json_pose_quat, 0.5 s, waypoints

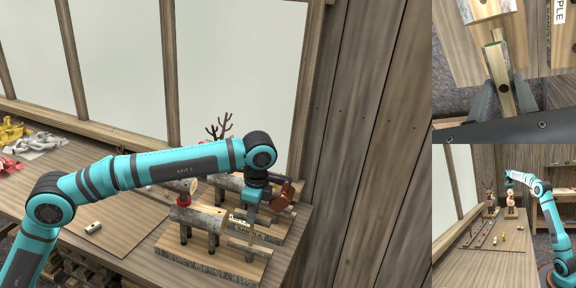R 573 -634 216, 0 0 -100, 98 18 0, 29. Base. Camera -168 -979 930, 73 47 -50, 55 -84 1
{"arm": {"position": [0.573, -0.634, 0.216], "rotation": [0.002, -0.639, -0.769, 0.000], "gripper": 0.029}, "base": [0.000, 0.000, 0.000]}

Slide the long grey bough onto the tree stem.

{"arm": {"position": [0.573, -0.635, 0.203], "rotation": [0.002, -0.636, -0.772, -0.001], "gripper": 0.025}}
